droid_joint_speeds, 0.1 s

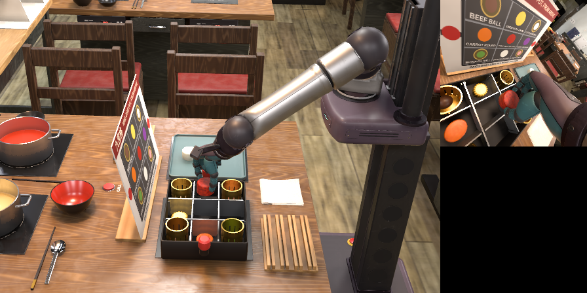R joints -77 63 -48 81 6 55 97, 497 308 136, 0 -1 -100, 58 -82 1, 26, tips 15 16 125, 15 72 125, 6 44 70, -10 41 62, -21 39 56. Torso joints 700. Base. Camera 473 1589 1060, -1 -84 -54, -100 -1 3

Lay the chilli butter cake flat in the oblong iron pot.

[0.04, 0.15, 0.07, -0.09, 0.03, -0.05, 0.08, 0.88, 0.000, 0.000, 0.000, 0.000, 0.000, 0.000, 0.000, 0.000, 0.000, 0.000, 0.000, 0.000, 0.000, 0.000, 0.000, 0.000, 0.000, 0.000, 0.00]
